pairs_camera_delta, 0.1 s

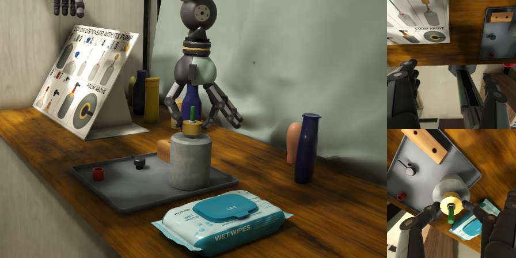R -2 -17 958, -6 96 26, 99 9 -12, 39, tips 0 -30 145, 23 102 130, 0 27 147, -23 99 132. L -325 -317 1154, -5 96 26, 51 25 -83, 126, tips 0 76 145, 23 -74 147, 0 -74 147, -23 -74 147. Base. Camera 389, 5 -96 -26

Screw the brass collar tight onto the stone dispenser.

R: position x=+0 y=+1 z=+0 rotation rx=-0.4 ry=+7.8 rz=+2.2 grip=-17 thumb thumb_x=+0 thumb_y=+15 thumb_z=-5 index index_x=+0 index_y=-6 index_z=+5 middle middle_x=+0 middle_y=-23 middle_z=-8 ring ring_x=+0 ring_y=-4 ring_z=+3 | L: position x=+0 y=+0 z=+0 rotation rx=+0.1 ry=+0.0 rz=+0.0 | base forward=+0 left=+0 turn_left=+0.0
